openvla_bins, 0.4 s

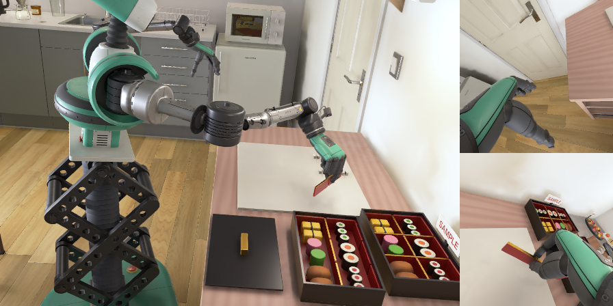R 302 75 1298, -1 92 39, 71 29 -65, 0, tips 15 41 124, 16 55 125, 6 45 64, -10 42 57, -22 41 52. L -103 -331 1794, -7 90 43, -87 16 -46, 96, tips 15 12 123, 21 -106 124, 4 -106 125, -13 -107 122, -28 -104 102. Base. Camera 689, 7 -90 -43

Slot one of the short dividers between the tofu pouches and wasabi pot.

121 156 59 125 176 151 0 128 128 128 128 128 128 128 128 128 128 128 128 128 128 128 128 128 128 128 128 128 255 128 128 128 128 128 128 128 128 128 128 128 128 128 128 128 128 128 128
